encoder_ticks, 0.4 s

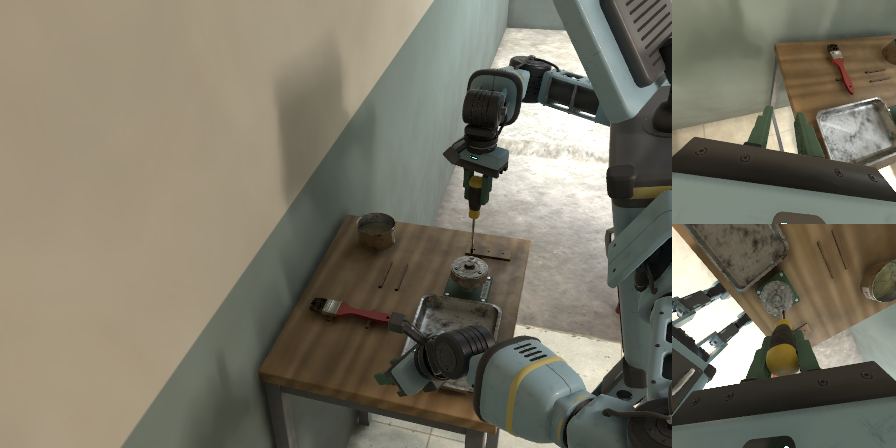R joints 103 34 -78 118 -85 101 16, 375 -116 242, 1 0 -100, 93 -36 1, 29. L joints 40 92 -40 127 -110 35 21, 438 367 179, 64 -30 -71, -42 -91 1, 31. Torso joints 496. Base. Camera 209 1133 1053, 30 -76 -57, -94 -33 -7
3215,2435,1163,3392,1081,3192,2225,29,2508,3099,1588,3497,792,2446,2282,31,496,0,0,2048

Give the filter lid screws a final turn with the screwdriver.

3198,2439,1150,3397,1059,3179,2274,1,2508,3098,1588,3496,792,2447,2281,31,496,0,0,2048
